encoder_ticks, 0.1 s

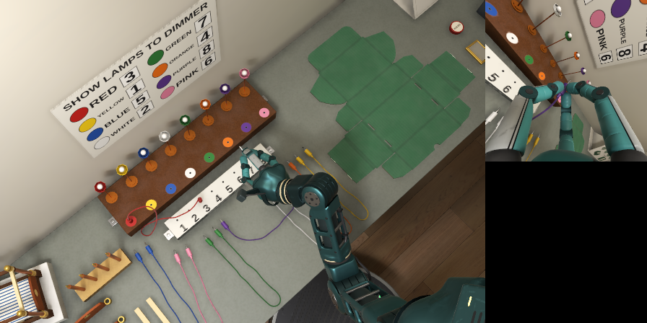R joints 44 11 119 39 -97 39, 507 -274 992, 78 -47 -42, -20 -82 53, 8, tips 0 -13 152, 8 5 151, -12 7 152. Torso joints 678. Base. Camera 352 89 2211, 13 -27 -96, -91 -41 0
2548,2175,3404,2494,945,2494,8,0,-13,152,8,5,151,-12,7,152,678,0,0,2048

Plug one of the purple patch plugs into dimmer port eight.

2630,2190,3330,2524,905,2408,0,0,-10,151,8,5,150,-10,3,151,678,0,0,2048
